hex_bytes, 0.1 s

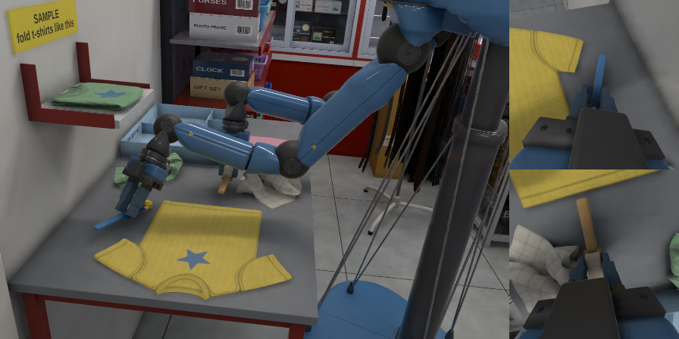R -37 574 1170, -6 98 -20, -99 -3 14, 31. L -270 578 938, -37 76 -54, -83 0 56, 26. Base. Camera 1443, 3 43 90, 100 -7 0

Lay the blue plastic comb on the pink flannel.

7F87FE7FB7EF80A814C5E7BF7747B9800800800D40800800800
